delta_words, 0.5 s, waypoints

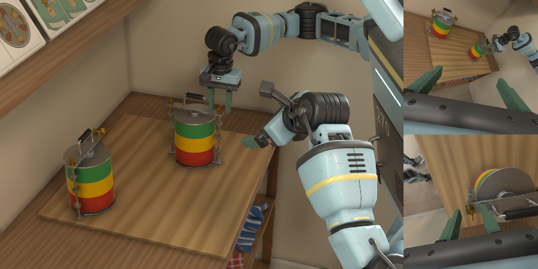R 53 866 1553, -1 100 1, -95 -1 32, 39. L 133 636 1073, -37 55 75, 68 -38 62, 110. Base. Camera 1074, 0 53 85, 100 0 0

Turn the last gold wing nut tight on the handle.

R down 1 tipaway 1 ccw 59 L right 0 B500500500
